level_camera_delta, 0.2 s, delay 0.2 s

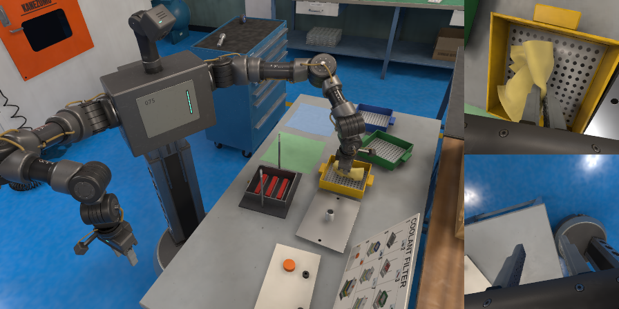R -380 798 533, 1 100 0, -84 0 54, 51. L 386 969 1004, 12 97 22, -45 25 -86, 7. Base. Camera 1041, -6 64 77, 100 9 0

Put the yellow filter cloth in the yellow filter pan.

R500500500500500500500 L492517484507500497499 B500500500
